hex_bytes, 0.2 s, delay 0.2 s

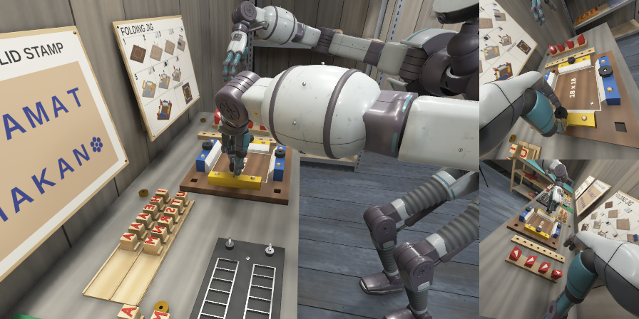R -2 269 1169, 0 100 -1, -35 -1 -94, 119, tips 22 -35 139, 30 150 140, 6 151 141. L -8 391 657, 0 100 -1, 31 -1 -95, 15, tips 21 -32 153, 23 -79 155, 9 -55 80. Camera 479, 1 50 87, 100 -1 0

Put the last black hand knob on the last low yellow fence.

80080080080080080000080080080080080080080080080080180183A800800800FFC800800800800800800800800800
